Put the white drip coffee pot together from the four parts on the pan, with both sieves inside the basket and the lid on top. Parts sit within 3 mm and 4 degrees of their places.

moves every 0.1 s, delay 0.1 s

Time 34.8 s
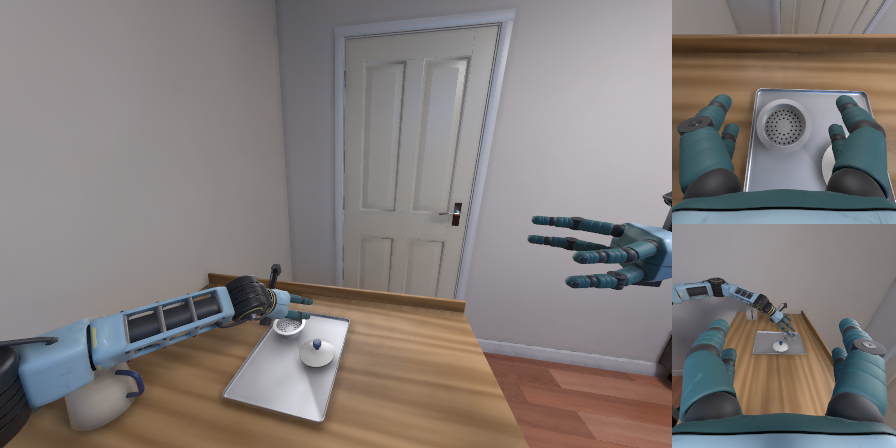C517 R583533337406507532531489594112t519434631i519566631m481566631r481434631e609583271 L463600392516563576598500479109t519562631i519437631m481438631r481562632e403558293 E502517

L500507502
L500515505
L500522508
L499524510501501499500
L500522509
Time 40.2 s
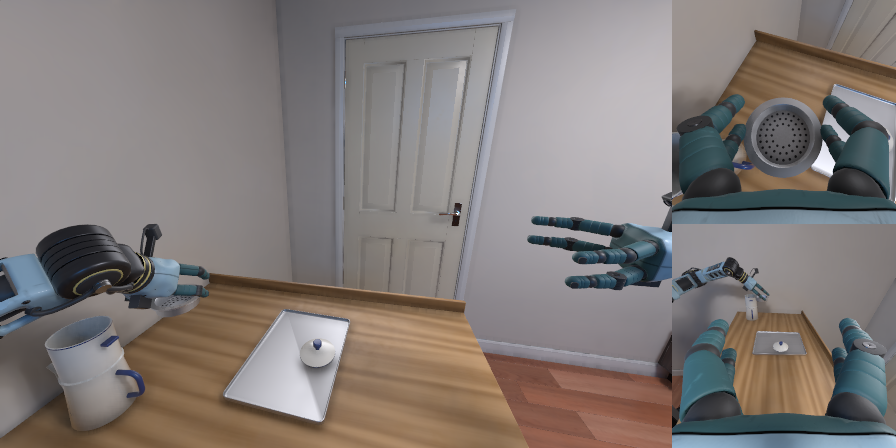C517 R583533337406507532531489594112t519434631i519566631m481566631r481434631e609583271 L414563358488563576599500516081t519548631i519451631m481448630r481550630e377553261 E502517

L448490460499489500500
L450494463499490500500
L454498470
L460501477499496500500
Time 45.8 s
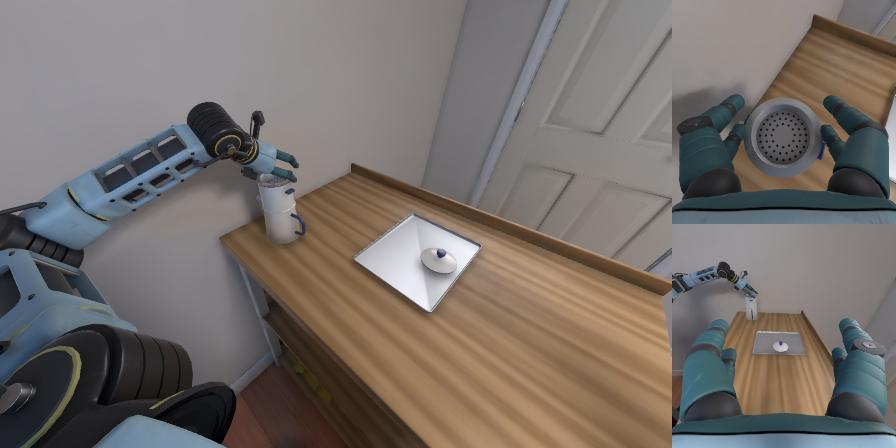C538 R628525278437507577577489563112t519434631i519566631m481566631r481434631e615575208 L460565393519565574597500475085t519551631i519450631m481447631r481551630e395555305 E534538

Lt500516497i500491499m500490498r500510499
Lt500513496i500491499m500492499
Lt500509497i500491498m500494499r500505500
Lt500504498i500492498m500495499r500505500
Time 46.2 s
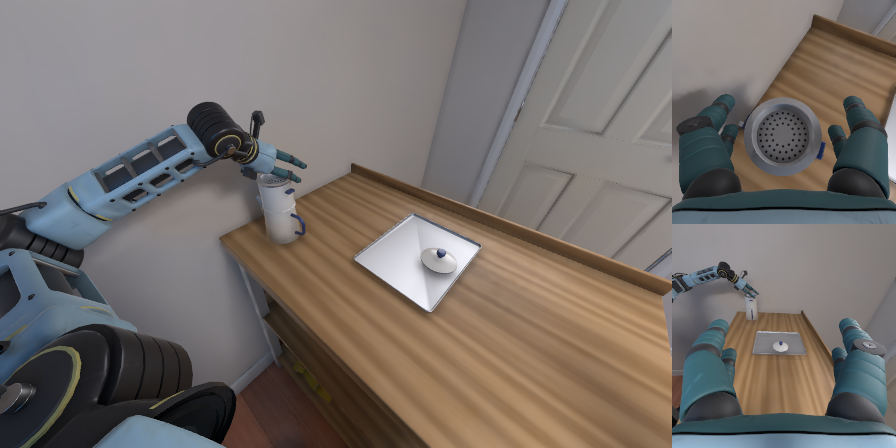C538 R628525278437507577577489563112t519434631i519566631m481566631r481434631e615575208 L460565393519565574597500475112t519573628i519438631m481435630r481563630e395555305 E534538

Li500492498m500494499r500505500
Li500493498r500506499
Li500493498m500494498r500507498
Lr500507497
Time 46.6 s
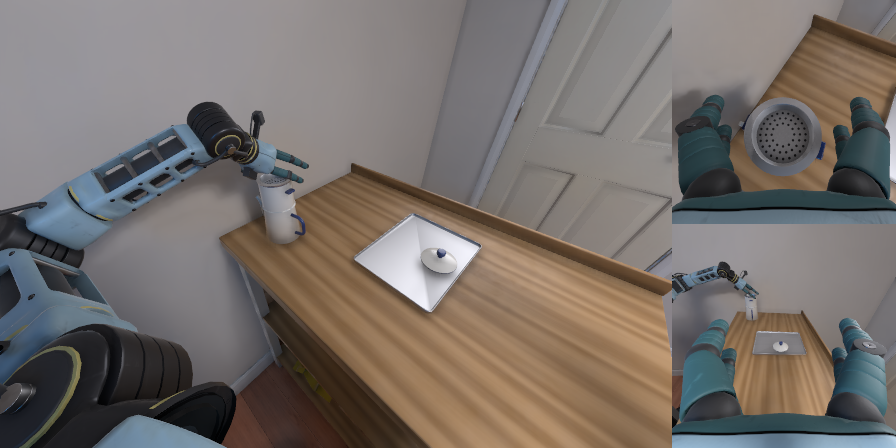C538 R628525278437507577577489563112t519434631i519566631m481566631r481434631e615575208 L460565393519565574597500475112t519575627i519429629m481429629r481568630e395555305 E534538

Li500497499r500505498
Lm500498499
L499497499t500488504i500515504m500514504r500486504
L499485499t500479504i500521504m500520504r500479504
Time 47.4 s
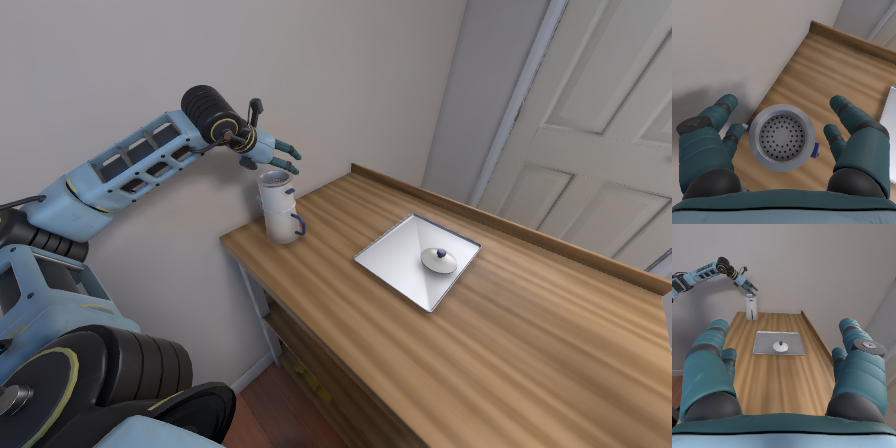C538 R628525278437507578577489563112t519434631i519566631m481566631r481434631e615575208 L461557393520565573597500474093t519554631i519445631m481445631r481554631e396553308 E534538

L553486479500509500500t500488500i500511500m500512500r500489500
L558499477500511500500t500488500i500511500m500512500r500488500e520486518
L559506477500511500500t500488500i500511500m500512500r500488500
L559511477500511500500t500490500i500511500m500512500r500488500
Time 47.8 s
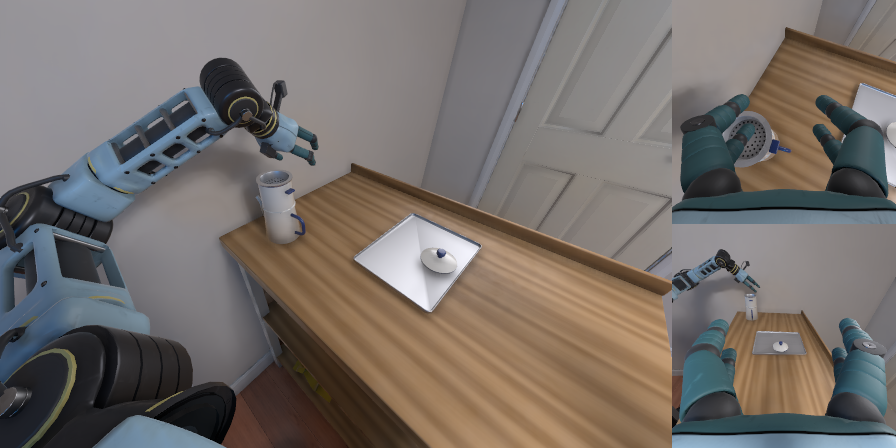C538 R628525278437507578577489563112t519434631i519566631m481566631r481434631e615575208 L478551386526565571594500465065t519539631i519458631m481459631r481541631e403549315 E534538

L558515478499511500500t500495500i500511500m500505500r500495500
L558518478499512500500t500497500i500505500m500505500r500495500
L557520478499512500500t500499500i500501500m500501500r500498500
L556521478500511500500t500494499i500507499m500509499r500491499e528491517
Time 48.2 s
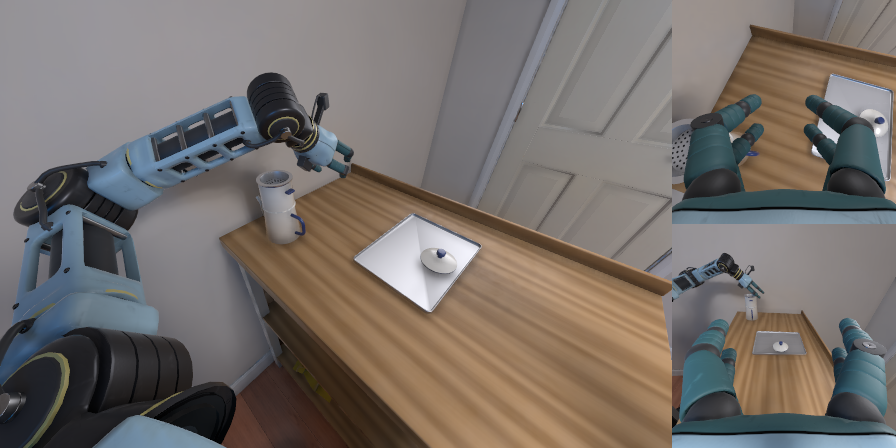C538 R628526278437507578577489563112t519434631i519566631m481566631r481434631e615575208 L501556378536566566588501452044t519529631i519469632m481469631r481531631e412545323 E534538

L556522479500511499500t500499500i500502500m500501500r500499500
L556522479500511499500m500501500r500499500
L555523479499511499500i500499500r500502500
L555525479499511500500r500501500
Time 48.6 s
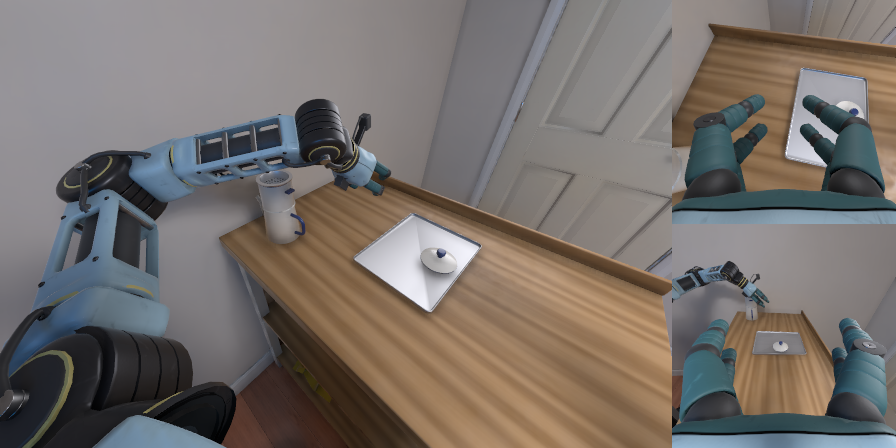C538 R628525278437507578577489563112t519434631i519566631m481566631r481434631e615575208 L521564371544566561581501441040t519528631i519472631m481472631r481528631e423542329 E534538

L554526480499512500500
L555527480500512500500e542501513
L554528481500511499500e541503511
L551528482500510499500e542504509
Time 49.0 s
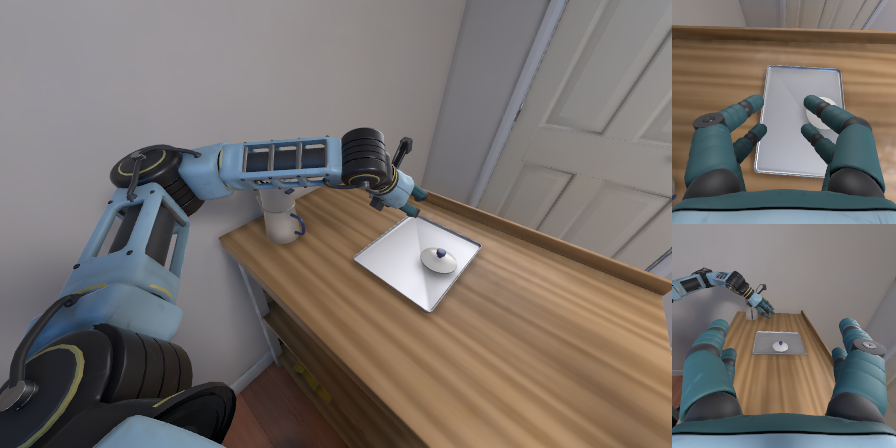C538 R628525278437507578577489563112t519434631i519566631m481566631r481434631e615575208 L540573364551567554572501431041t519528631i519471631m481472631r481528631e437542334 E534538

L548528484500509499500e541507507
L541526487e539506504
L534523490e534507502
L524519494500501499500e526507501
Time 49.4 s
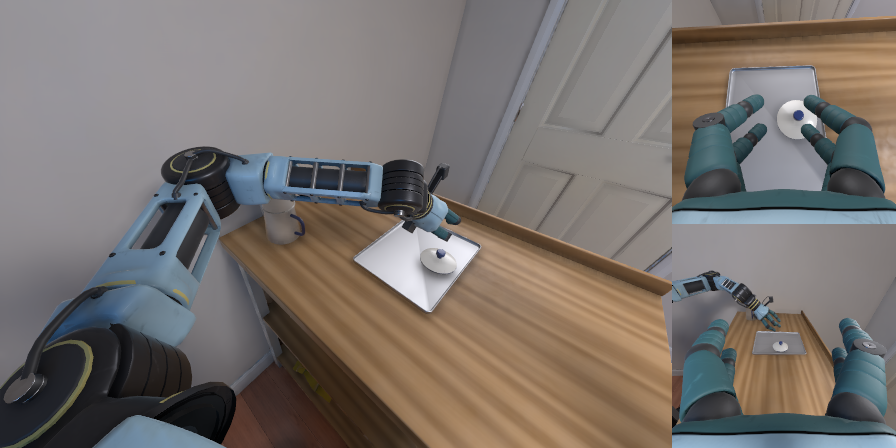C538 R628526278437507578577489563112t519434631i519566631m481566631r481434631e615575208 L555582359556567549566500425041t519528631i519471631m481472631r481528631e448544335 E534538

L515516497e517508501
L506510499
L501505500
hold
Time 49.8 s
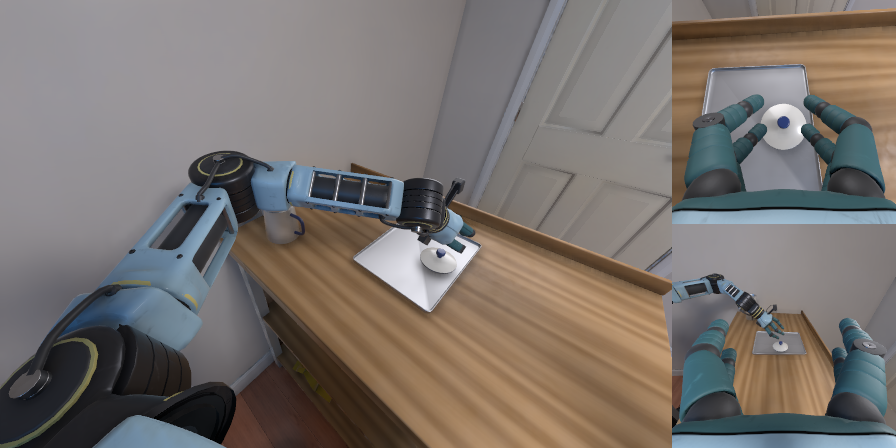C538 R628525278437507578577489563112t519434631i519566631m481566631r481434631e615575208 L562588357556567548565500424041t519528631i519471631m481472631r481528631e455546336 E534538

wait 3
L498499500
hold
L498499500
hold
hold
L500507502
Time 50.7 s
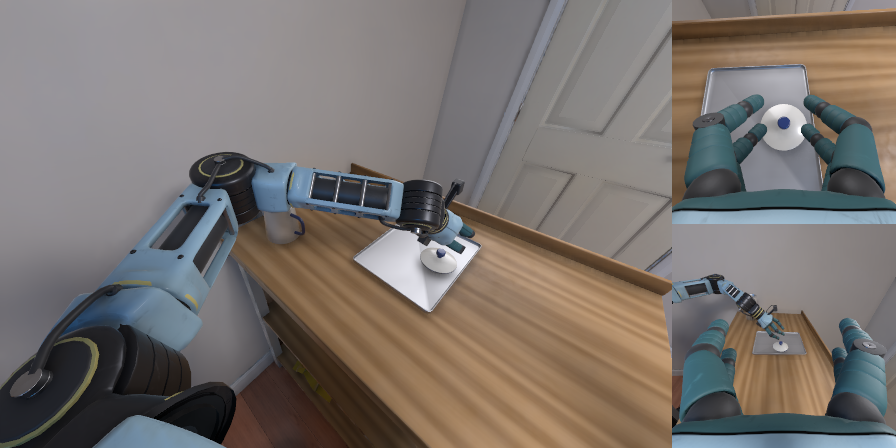C538 R628525278437507577577489563112t519434631i519566631m481566631r481434631e615575208 L562588358557567548565500424041t519528631i519471631m481472631r481528631e454546336 E534538

L502515504
L504523506
L505525507
L505524506
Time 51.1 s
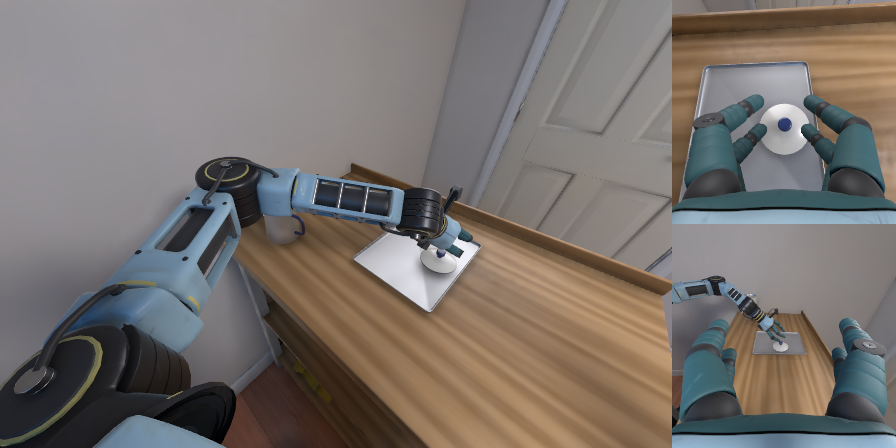C538 R628525278437507578577489563112t519434631i519566631m481566631r481434631e615575208 L563593359557567548565500424041t519528631i519471631m481472631r481528631e456548336 E534538

L504520505
L503515503
L502510502
hold
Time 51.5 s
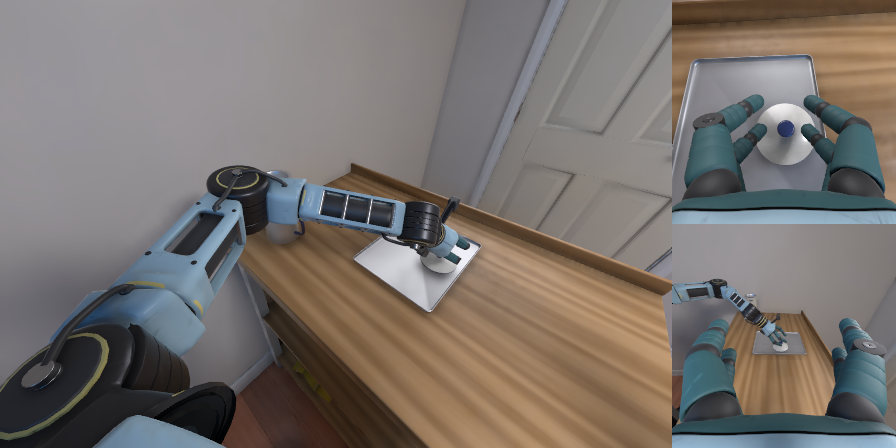C538 R628525278437507578577489563112t519434631i519566631m481566631r481434631e615575208 L565600361557567548565500424041t519528631i519471631m481472631r481528631e458552336 E534538

hold
hold
hold
Lt500484500i500511501m500511501r500489501
hold
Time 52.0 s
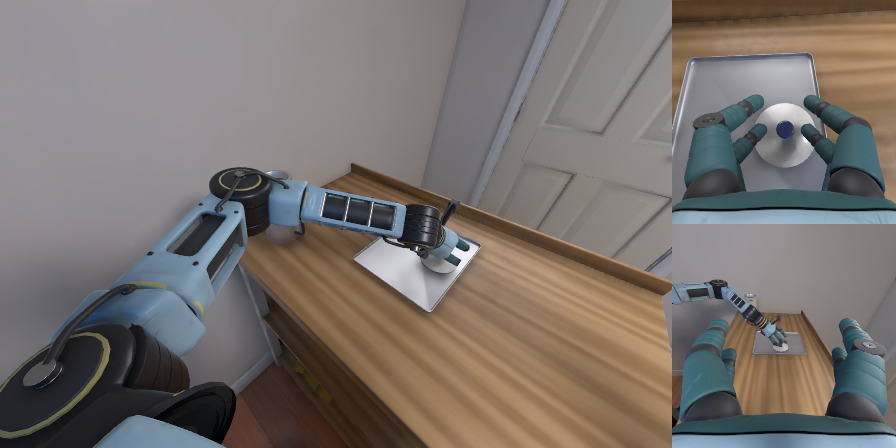C538 R628525278437507578577489563112t519434631i519566631m481566631r481434631e615575208 L566601361557567548565500424040t519527631i519472631m481472631r481528631e459552336 E534538

Li500512500m500512500r500488500
Li500509499m500509499r500491499
Lt500499500r500492499
Lm500508498r500489497
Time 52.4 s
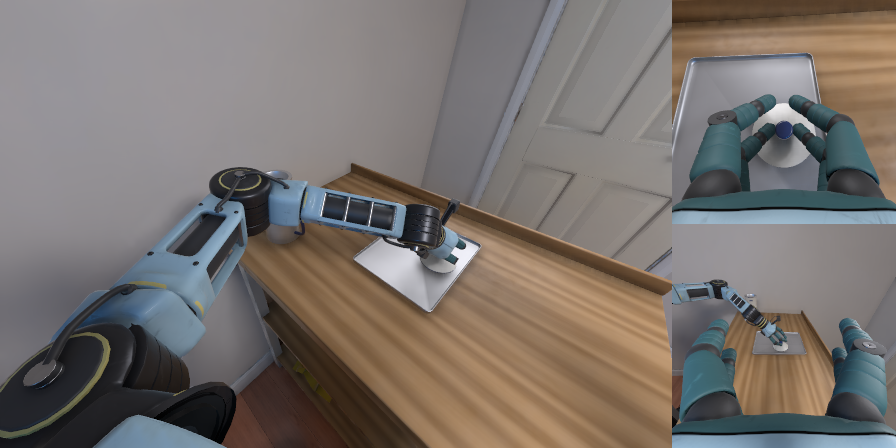C538 R628525278437507577577489563112t519434631i519566631m481566631r481434631e615575208 L566601361557567548565500424011t519512631i519485632m481483632r481517632e459552336 E534538

Lm500512497r500485496
Lm500516496r500484495
Lm500517495r500482494
Lm500518493r500482493
Lm500519493
hold
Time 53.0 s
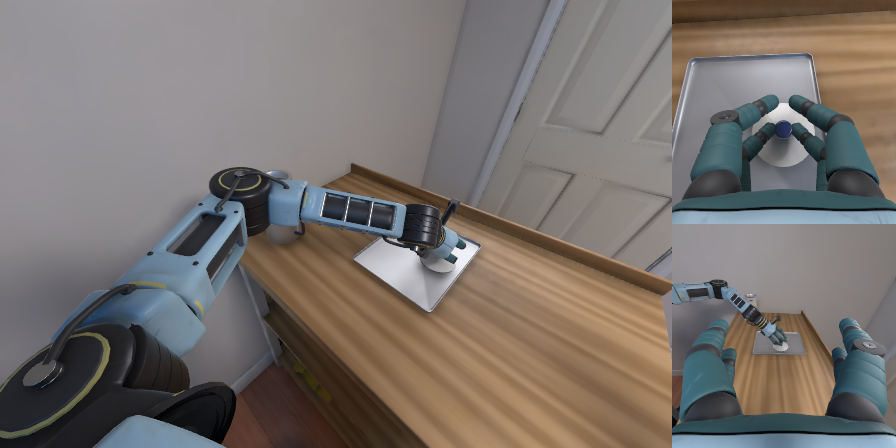C538 R628525278437507577577489563112t519434631i519566631m481566631r481434631e615575208 L566601361557567548565500424010t519512631i519487631m481484633r481515633e459552336 E534538

hold
L499499500
L498496500
L498488500
L498479500
L496467500
L493459501500499500500
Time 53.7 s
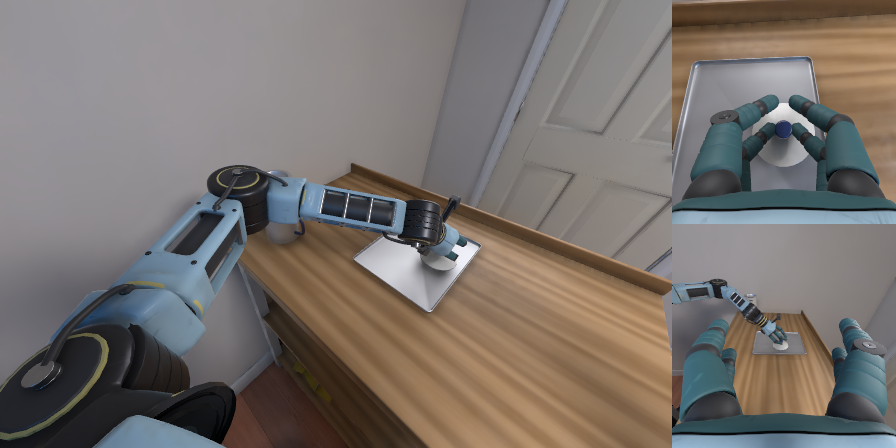C538 R628525278437507577577489563112t519434631i519566631m481566631r481434631e615575208 L565597361557567548565500424010t519512631i519487631m481484633r481515633e458550336 E534538

L486458503500498500500
L481463505500497500500
L484476504500497500500
hold
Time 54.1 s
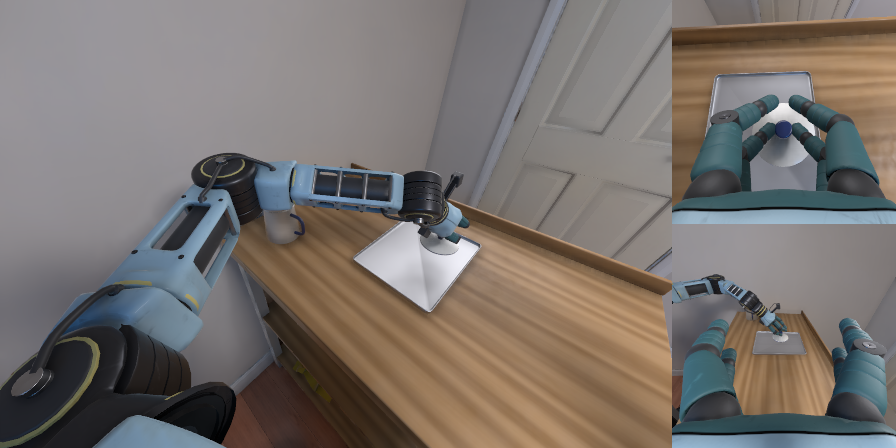C538 R628525277437507577577489563112t519434631i519566631m481566631r481434631e615575208 L562585362556567549566500425010t519512631i519487631m481484633r481515633e454546336 E534538

hold
hold
hold
L483486504500498500500e487493499
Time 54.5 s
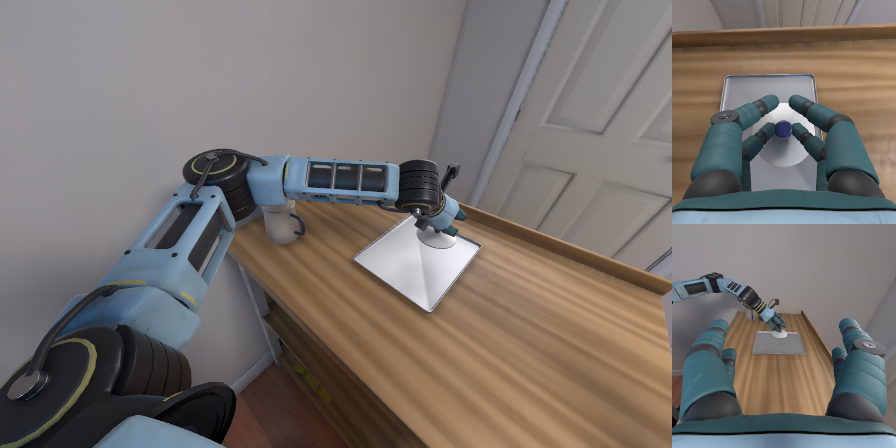C538 R628525278437507577577489563112t519434631i519566631m481566631r481434631e615575208 L560582363555567550568500426010t519512631i519487631m481484633r481515633e453545336 E534538

L467473508500496500500e474487497
L452464513500493500500
L446463514500491500500
L442464516500490500500
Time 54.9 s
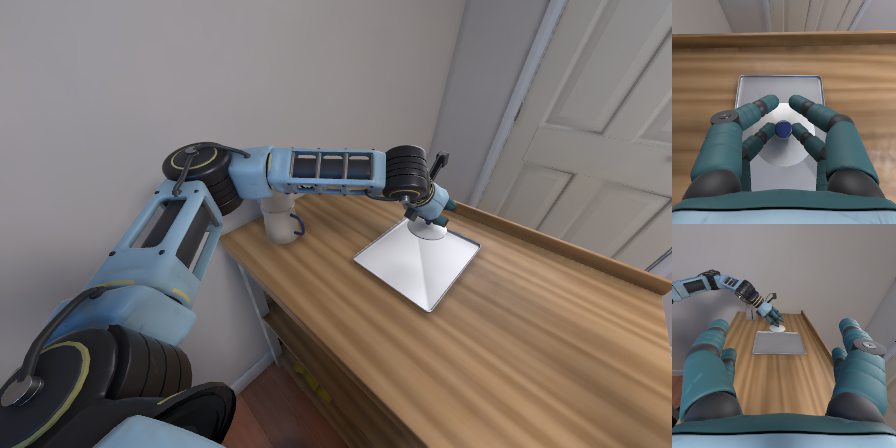C538 R628525277437507577577489563112t519434631i519566631m481566631r481434631e615575208 L552575365553567552571500429010t519512631i519487631m481484633r481515633e446541335 E534538

L441467517500489500500
L439469517500488500500
L438471517500488500500
L436473518500488501500
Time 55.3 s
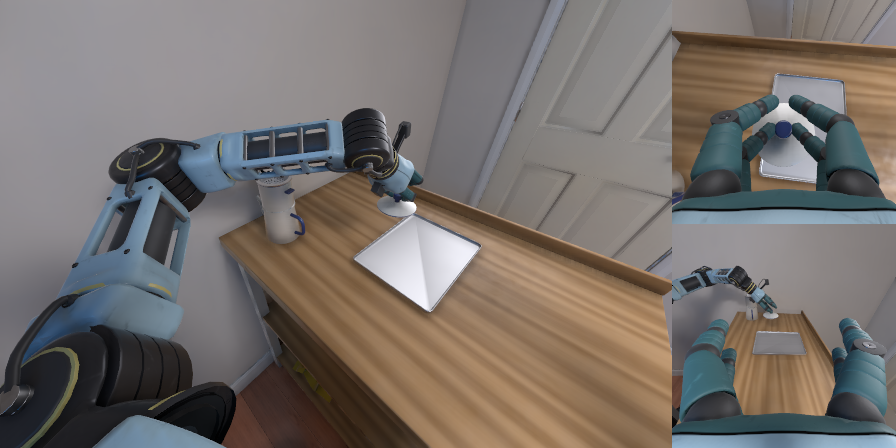C538 R628525278437507577577489563112t519434631i519566631m481566631r481434631e615575208 L532564371546566559579499438010t519512631i519487631m481484633r481515633e431540332 E534538

L436475518500488501500
L435477518499488501500
L435478518500488500500
L434481518500488501500
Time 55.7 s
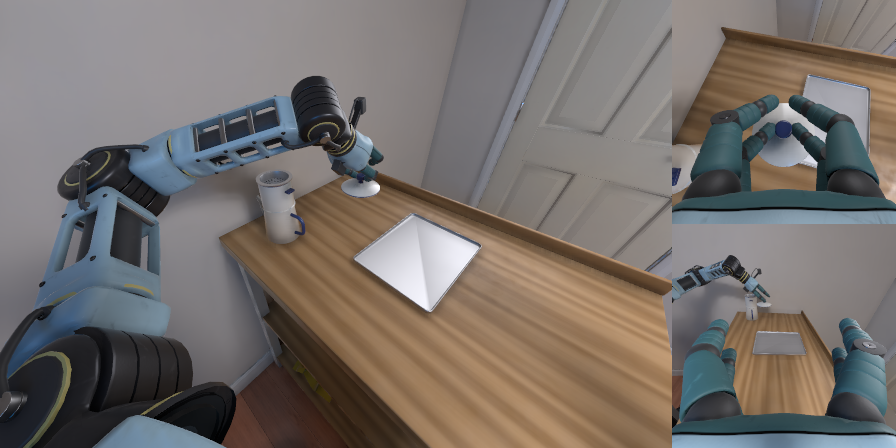C538 R628525278437507577577489563112t519434631i519566631m481566631r481434631e615575208 L511555377538567564586500450010t519512631i519487631m481484633r481515633e418542326 E534538

L434482518500487501500
L434484518500487501500
L434486518500488500500
L435490518500489500500
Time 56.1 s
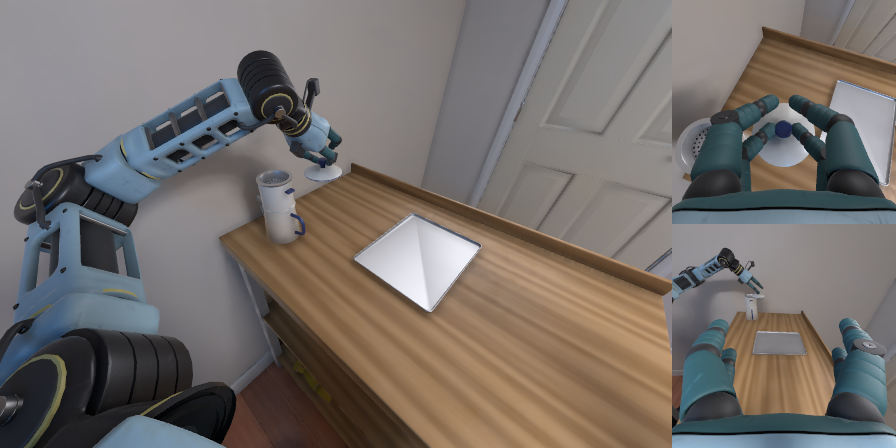C538 R628525278437507577577489563112t519434631i519566631m481566631r481434631e615575208 L486548385527567569593500464010t519512631i519487631m481484633r481515633e407546319 E534538

L437493517500490500500
L444499515500492501500
L454505512
L469511508
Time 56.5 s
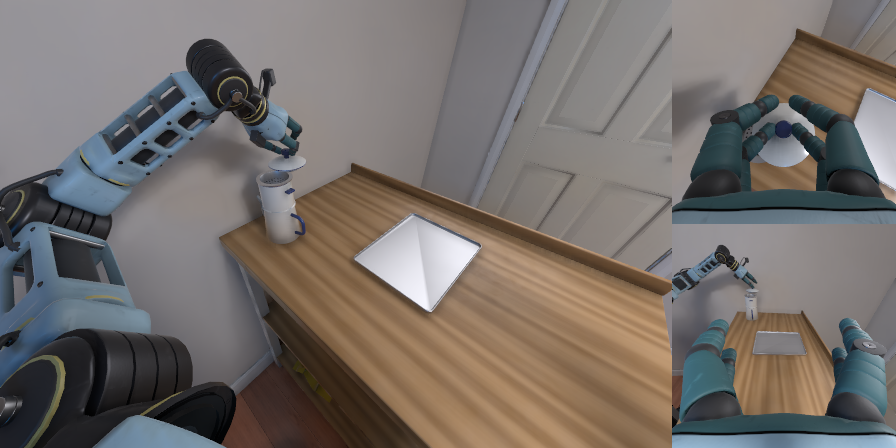C538 R628525278437507577577489563112t519434631i519566631m481566631r481434631e615575208 L465546391520567572597500474010t519512631i519487631m481484633r481515633e400550313 E534538

L483513504
L493510501
L498505500
L499501499
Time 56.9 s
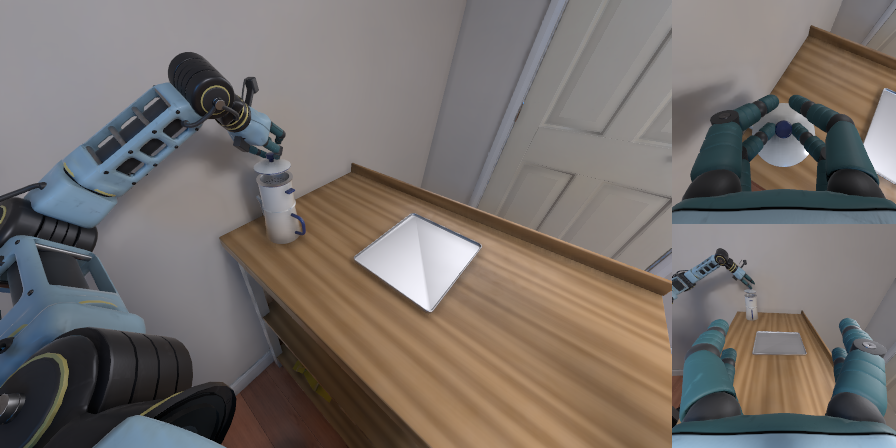C538 R628525278437507577577489563112t519434631i519566631m481566631r481434631e615575208 L459550393519567572597500475010t519512631i519487631m481484633r481515633e398552310 E534538

hold
hold
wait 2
L501499498
hold
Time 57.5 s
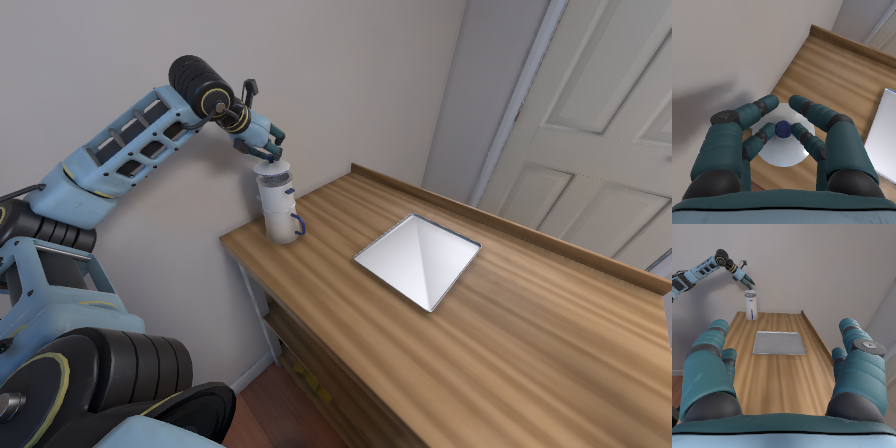C538 R628525278437507577577489563112t519434631i519566631m481566631r481434631e615575208 L459551393518567572597500475010t519512631i519487631m481484633r481515633e398552310 E534538

hold
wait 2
L499502498500500499500
L499505497
L499509497
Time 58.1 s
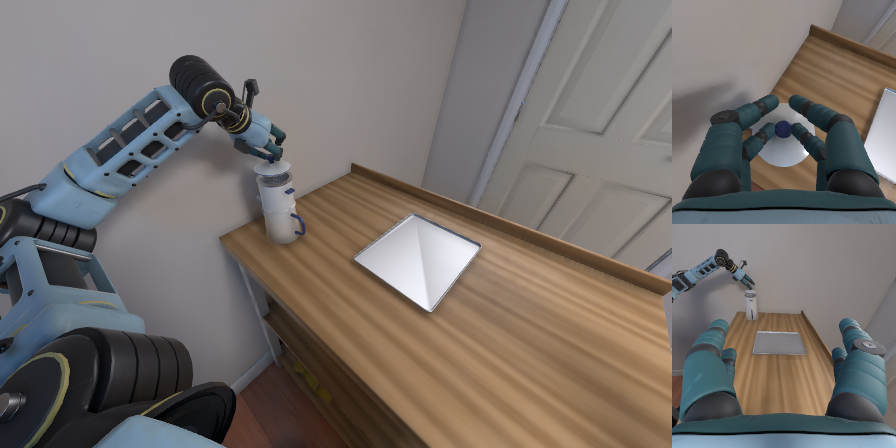C538 R628525278437507577577489563112t519434631i519566631m481566631r481434631e615575208 L459551392519567572597500475010t519512631i519487631m481484633r481515633e397552309 E534538

L500510498
L500510499
L500509499
L500507499
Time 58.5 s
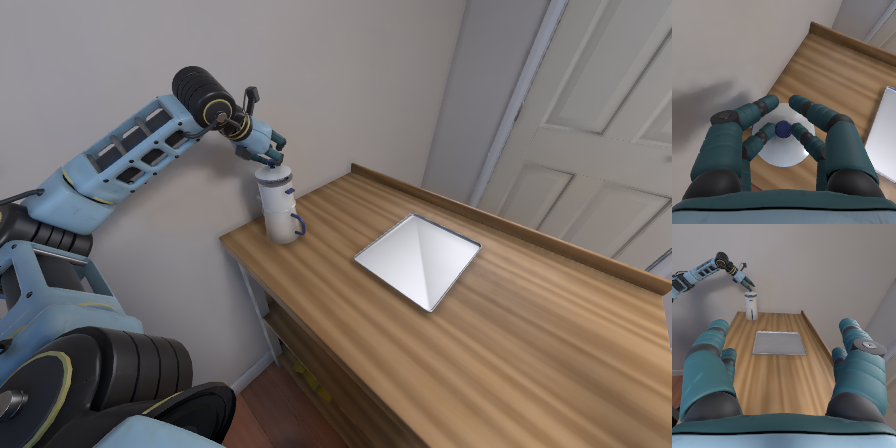C538 R628525278437507577577489563112t519434631i519566631m481566631r481434631e615575208 L459554392519567572597500475010t519512631i519487631m481484633r481515633e397553309 E534538

L500505499
hold
hold
hold
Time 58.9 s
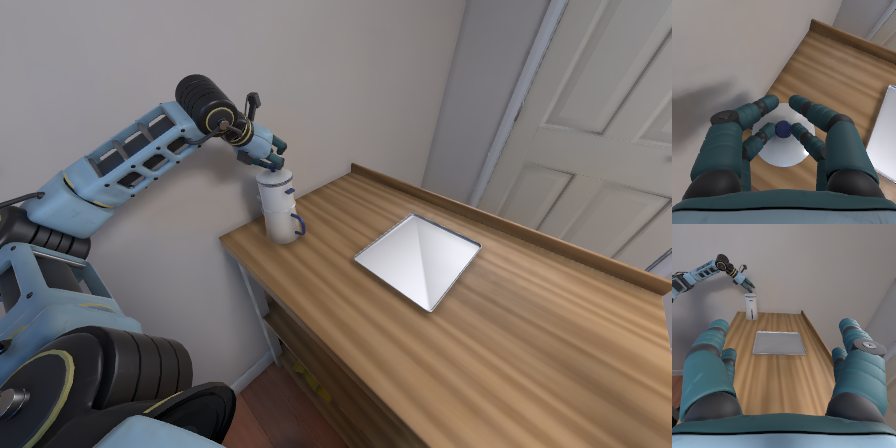C538 R628525278437507577577489563112t519434631i519566631m481566631r481434631e615575208 L459556392519567572597499475010t519512631i519487631m481484633r481515633e396553308 E534538

hold
Lt500516500i500489500m500488500r500512500
Lr500511500
Li500489500r500510499
Li500492500m500491499r500510499
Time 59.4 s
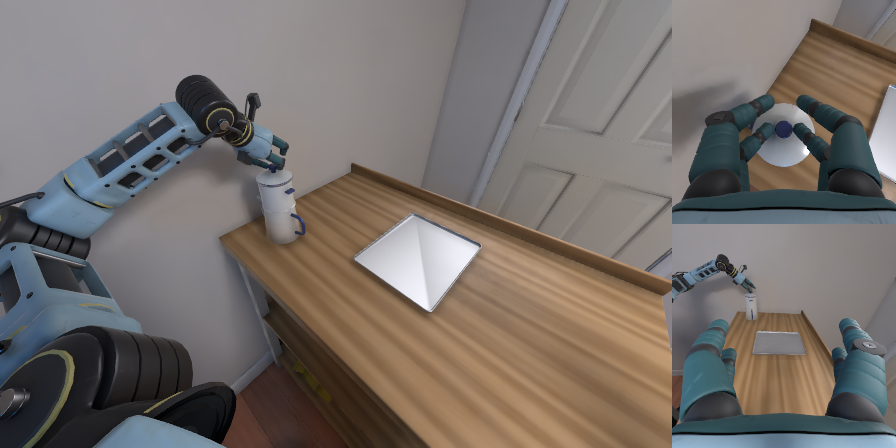C538 R628525278437507577577489563112t519434631i519566631m481566631r481434631e615575208 L459556392519567572597499475032t519526631i519478631m481476633r481523633e396553308 E534538

Lm500497499r500505499
Lm500499499r500502500
Lm500501499r500499500
Lr500499499
hold
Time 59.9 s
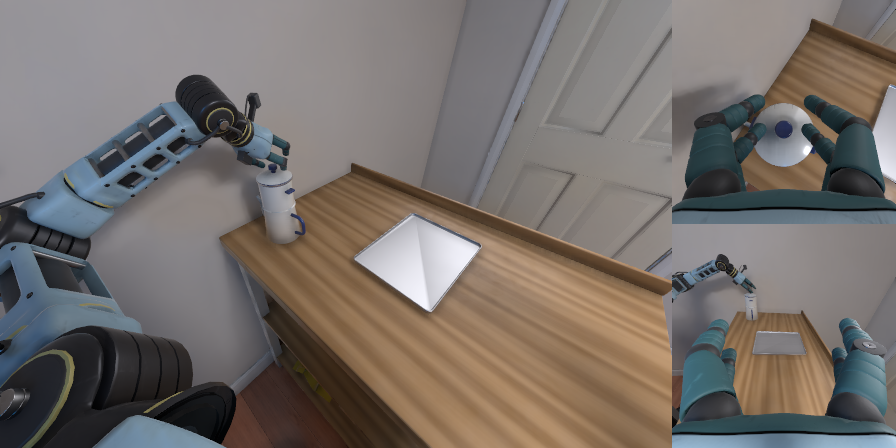C538 R628525278437507577577489563112t519434631i519566631m481566631r481434631e615575208 L459556392519567572597499475040t519528631i519472631m481472632r481528631e396553308 E534538

hold
L499491498t500511500i500488500m500489500r500511500
L499481496t500523500i500477500m500477500r500523500
L498471486t500532500i500467500m500467500r500533500
L498467475t500525500i500471499m500471499r500529500
L497468463t500516499r500518499
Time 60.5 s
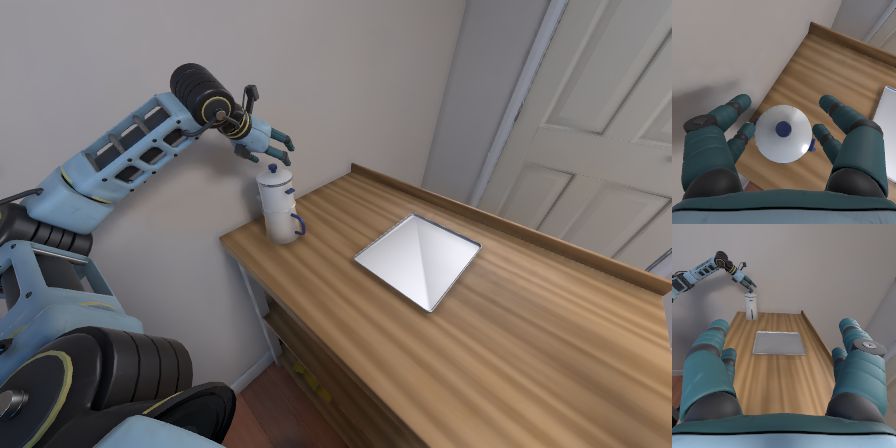C538 R628525278437507578577489563112t519434631i519566631m481566631r481434631e615575208 L459552391519567572597499475082t519550632i519452632m481452633r481548632e397552309 E534538

L497471458
L497475459
L497480463i500499500
L498484471
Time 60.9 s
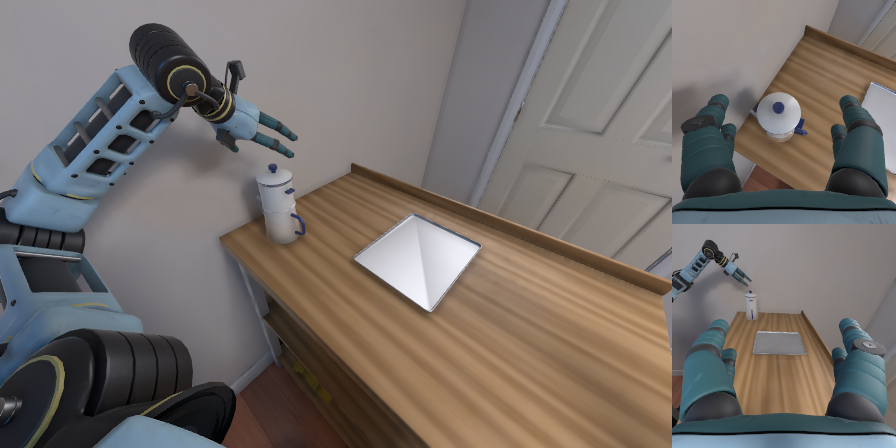C538 R628525278437507577577489563112t519434631i519566631m481566631r481434631e615575208 L458541378519566572597499475112t519566631i519434631m481434631r481565631e396552308 E534538

L498487479
L499492487
hold
hold
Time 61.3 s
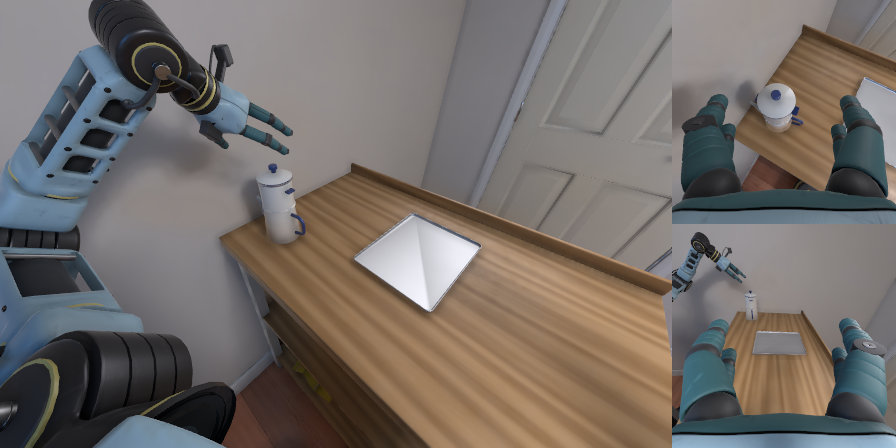C538 R628525278437507577577489563112t519434631i519566631m481566631r481434631e615575208 L458537370519567572597500475112t519566631i519434631m481434631r481565631e396552307 E534538

hold
hold
hold
hold
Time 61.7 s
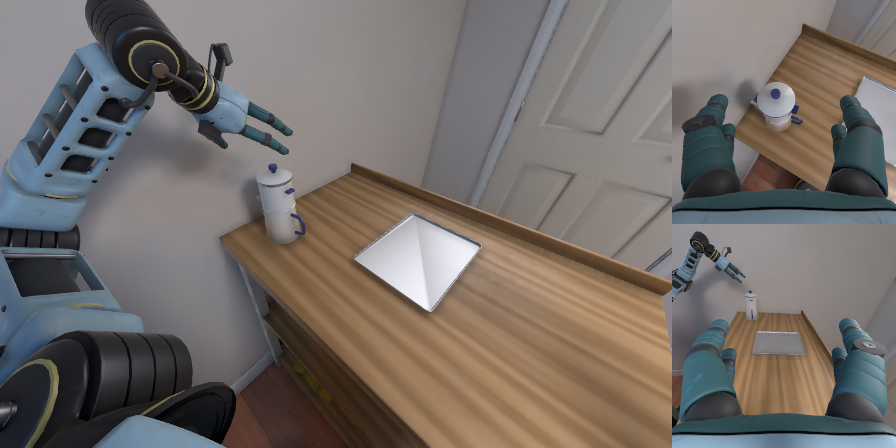C538 R628525278437507577577489563112t519434631i519566631m481566631r481434631e615575208 L458537370519567572597500475112t519566631i519434631m481434631r481565631e396552307 E534538

hold
hold
hold
hold
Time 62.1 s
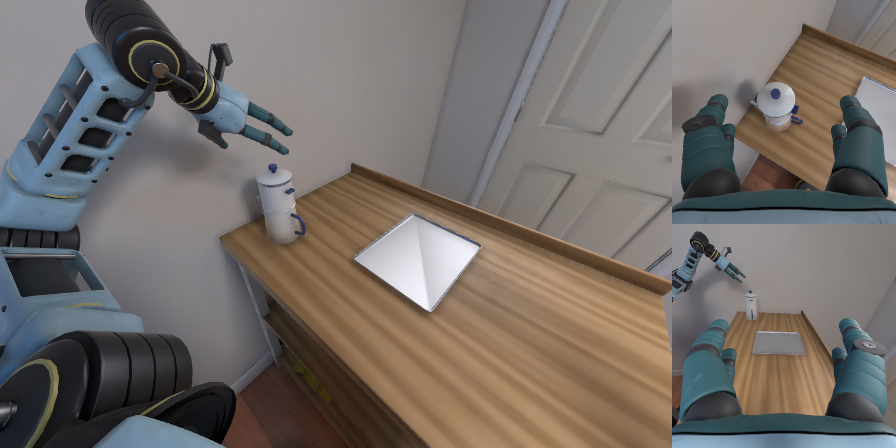C538 R628525278437507577577489563112t519434631i519566631m481566631r481434631e615575208 L458537370519567572597499475112t519566631i519434631m481434631r481565631e396552307 E534538

done
